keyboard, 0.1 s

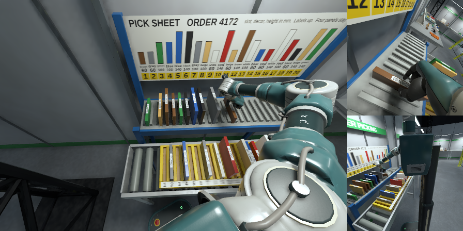R 374 611 557, -1 99 17, 100 0 3, 15, tips 15 26 124, 15 67 126, 6 44 74, -10 40 66, -22 39 59. Base. Head -26 52. Camera 1579, 0 79 61, 100 0 0

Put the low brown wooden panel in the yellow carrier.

> f2 x1
